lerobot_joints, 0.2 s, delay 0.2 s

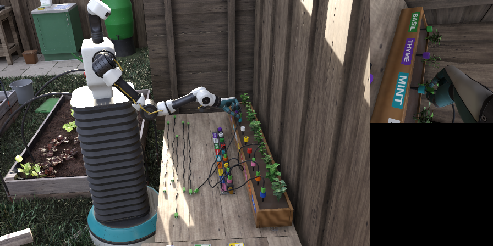R joints 32 6 76 8 -43 -61, 694 -309 139, 59 -50 -63, 72 68 13, 4, tips 12 34 124, 16 61 125, 7 45 63, -11 43 56, -22 42 51. Torso joints 419. Base. Camera 118 -2049 1066, 14 87 -47, 98 -19 -6
{"j1.pos": 32.3, "j2.pos": 5.9, "j3.pos": 76.0, "j4.pos": 8.0, "j5.pos": -43.2, "j6.pos": -60.7, "grip.pos": 4, "thumb_x.pos": 11.7, "thumb_y.pos": 34.4, "thumb_z.pos": 123.5, "index_x.pos": 15.7, "index_y.pos": 61.5, "index_z.pos": 125.0, "middle_x.pos": 6.8, "middle_y.pos": 45.3, "middle_z.pos": 63.0, "ring_x.pos": -10.5, "ring_y.pos": 42.8, "ring_z.pos": 56.0, "little_x.pos": -22.3, "little_y.pos": 42.1, "little_z.pos": 50.7, "t1.pos": 419.4, "forward.pos": 0.0, "left.pos": 0.0, "turn_left.pos": 0.0}

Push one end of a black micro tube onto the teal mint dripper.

{"j1.pos": 36.3, "j2.pos": 4.8, "j3.pos": 74.6, "j4.pos": 4.6, "j5.pos": -50.1, "j6.pos": -62.5, "grip.pos": 5, "thumb_x.pos": 11.8, "thumb_y.pos": 33.8, "thumb_z.pos": 123.4, "index_x.pos": 15.3, "index_y.pos": 61.0, "index_z.pos": 125.0, "middle_x.pos": 6.8, "middle_y.pos": 45.4, "middle_z.pos": 63.0, "ring_x.pos": -10.7, "ring_y.pos": 43.0, "ring_z.pos": 56.0, "little_x.pos": -21.7, "little_y.pos": 41.6, "little_z.pos": 51.1, "t1.pos": 419.5, "forward.pos": -0.1, "left.pos": -0.2, "turn_left.pos": 0.0}
